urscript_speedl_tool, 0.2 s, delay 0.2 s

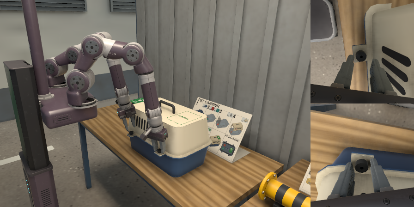R 19 614 1046, 13 98 16, -84 2 54, 33. L -148 578 1244, 15 98 13, 90 -19 39, 34. Base. Camera 780, 0 33 94, 100 0 0

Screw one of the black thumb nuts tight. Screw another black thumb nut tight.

speedl(in_tool([0.012, 0.004, 0.000, 0.05, 0.05, 0.04]), a=5) # right
rq_move(164) # right
speedl(in_tool([0.000, 0.000, 0.000, 0.00, 0.00, 0.00]), a=5) # left
rq_move(163) # left
set_base([0.000, 0.000, 0.00])
